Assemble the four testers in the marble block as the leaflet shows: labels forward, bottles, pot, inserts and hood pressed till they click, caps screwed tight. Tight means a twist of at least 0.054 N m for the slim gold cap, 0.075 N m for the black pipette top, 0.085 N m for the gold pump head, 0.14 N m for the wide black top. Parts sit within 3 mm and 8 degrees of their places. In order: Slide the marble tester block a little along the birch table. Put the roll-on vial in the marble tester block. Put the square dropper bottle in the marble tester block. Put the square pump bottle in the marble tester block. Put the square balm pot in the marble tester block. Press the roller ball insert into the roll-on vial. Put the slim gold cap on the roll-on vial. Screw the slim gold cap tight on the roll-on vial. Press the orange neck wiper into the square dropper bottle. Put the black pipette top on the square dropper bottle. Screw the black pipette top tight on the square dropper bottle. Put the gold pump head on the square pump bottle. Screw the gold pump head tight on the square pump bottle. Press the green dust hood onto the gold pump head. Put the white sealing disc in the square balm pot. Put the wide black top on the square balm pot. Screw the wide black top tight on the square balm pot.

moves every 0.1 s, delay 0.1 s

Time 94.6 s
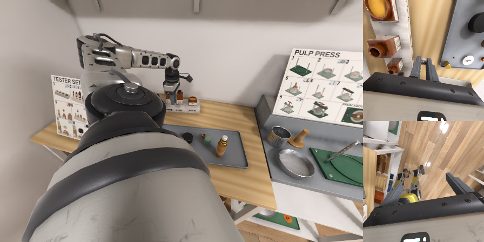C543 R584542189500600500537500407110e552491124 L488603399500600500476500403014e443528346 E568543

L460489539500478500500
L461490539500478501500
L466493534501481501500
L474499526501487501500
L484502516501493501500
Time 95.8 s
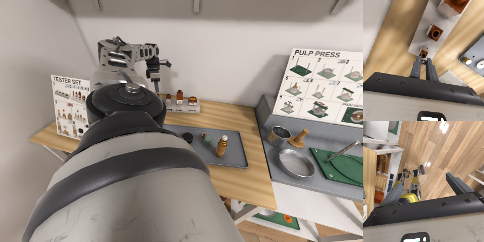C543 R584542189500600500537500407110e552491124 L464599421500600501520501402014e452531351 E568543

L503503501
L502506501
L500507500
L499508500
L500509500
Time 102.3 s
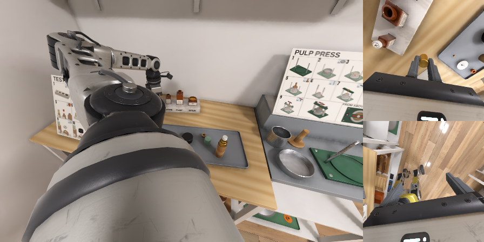C543 R584542189500600500537500407110e552491124 L468603398500600499538499408022e433526339 E568543

L493478548501459501500
L495486540501469501500
L496494528501480501500
L497498515501491501500
L498501505501498500500
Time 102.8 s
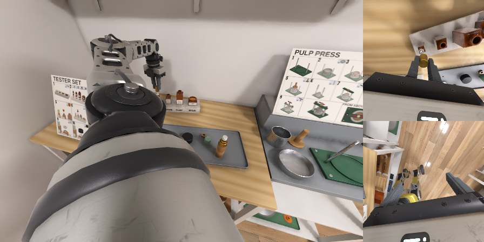C543 R584542189500600500537500407110e552491124 L465594420500600499586500449022e450530350 E568543

hold
hold
hold
L500506501
L499511502
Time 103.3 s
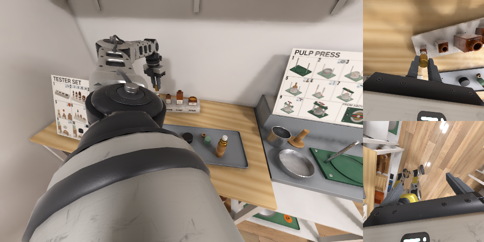C543 R584542189500600500537500407110e552491124 L464594421500600500587500451022e451531351 E568543

L499513501
L500513500
L500511500
L499509500
L499510501
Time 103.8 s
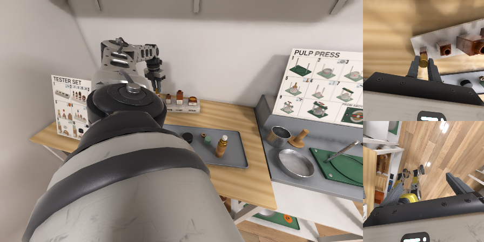C543 R584542189500600500537500407110e552491125 L464600422500600500587500451022e453532352 E568543

L500505501
L500503500
L499501500
hold
hold
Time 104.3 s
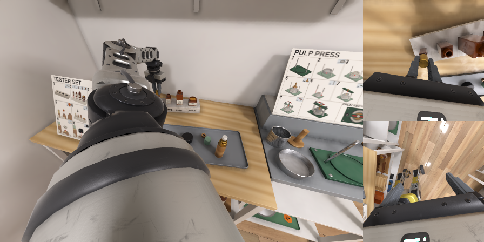C543 R584542189500600500537500407110e552491124 L464602422500600500587500451022e454532352 E568543

L499501500500517501500
L499501500500536501500
L499501500500548501500
L499501501500553501500
L499501501500555501500
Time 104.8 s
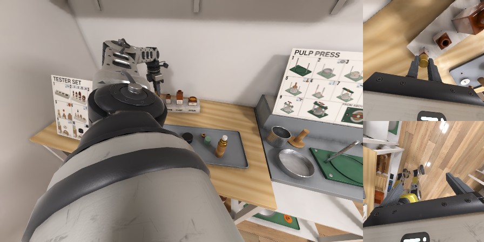C543 R584542189500600500537500407110e552491124 L464603422500600500547500412022e454532352 E568543

L499501501500556501500
L499501501501556500500
L499501501501556500500
L499501501500556500500
L500501501500556500500
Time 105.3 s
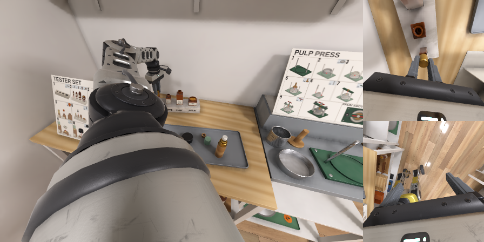C543 R584542189500600500537500407110e552491124 L464603422500600500446500416022e454532352 E568543

L500501500500556500500
L500501500501556500500
L499501500500555500500
L499501500500555501500
L499501500500556501500
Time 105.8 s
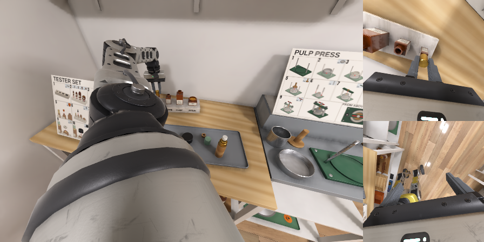C543 R584542189500600500537500407110e552491124 L464603422501600500400501506022e454532352 E568543

L499501501500556501500
L499501501500556501500
L499501500500556501500
L499501500501556500500
L499501501501556500500
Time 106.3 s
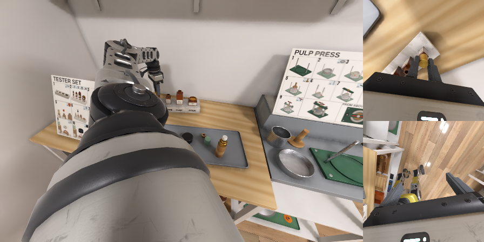C543 R584542189500600500537500407110e552491124 L464603422501600500458501591022e455532352 E568543

L499501501500556501500
L499501501500556501500
L499501501501555500500
L499501501501555500500
L500501501500556500500
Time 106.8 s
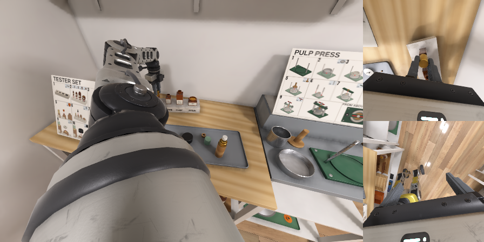C543 R584542189500600500537500407110e552491124 L464603422500600500558500581022e455532352 E568543

L500501501500555501500
L500501500500550500500
L499501500500542500500
L499501500500525500500
hold
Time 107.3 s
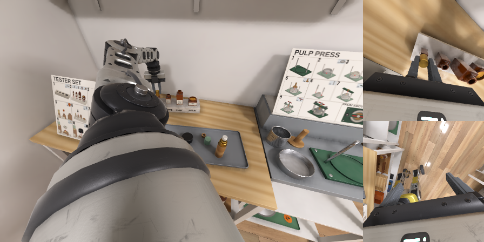C543 R584542189500600500537500407110e552491124 L464603422500600500600500504022e455532352 E568543

hold
hold
L499501500500500501511
hold
hold
hold
